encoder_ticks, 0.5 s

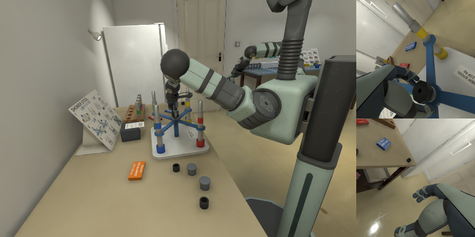R joints 157 53 39 119 67 0 -20, 475 -320 223, -1 0 -100, 97 -26 -1, 64, tips 12 0 105, 20 77 105, 5 77 106, -9 34 55. L joints 137 40 42 110 33 -9 -53, 523 163 165, -2 0 -100, -83 56 2, 53, tips 13 -7 104, 20 -72 105, 5 -72 105, -9 -34 55. Torso joints 593. Base. Camera -149 755 521, 68 -62 -40, -69 -72 -5
3833,2656,2489,3400,2815,2052,1820,64,12,0,105,20,77,105,5,77,106,-9,34,55,3611,2505,2523,3294,2424,1949,1444,53,13,-7,104,20,-72,105,5,-72,105,-9,-34,55,593,0,0,2048

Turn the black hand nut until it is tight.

3833,2654,2490,3400,2815,2052,1822,65,13,0,105,20,77,105,5,78,105,-9,34,55,3630,2347,2552,3345,2647,2106,2016,27,13,-21,104,20,-58,105,5,-58,105,-9,-34,55,593,0,0,2048
